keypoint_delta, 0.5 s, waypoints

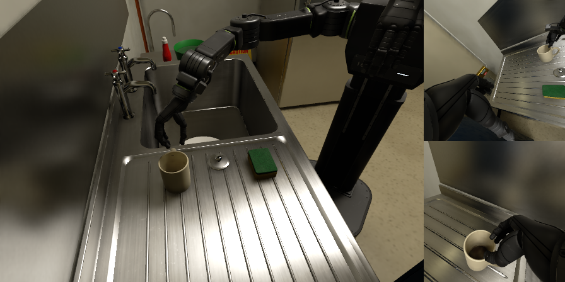R -111 469 486, 16 88 -44, -97 6 -23, 24, tips 13 21 104, 18 58 105, 3 58 105, -10 58 102, -23 59 92. L 306 237 469, 0 100 0, 59 0 81, 81, tips 13 10 103, 18 -89 104, 3 -90 105, -11 -90 102, -24 -88 86. Camera 882, -2 69 72, 100 3 0

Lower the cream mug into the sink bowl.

R509491453477517522467509521t500500500i500500500m500500500r499500500l500501500 L500500500500500500500500500
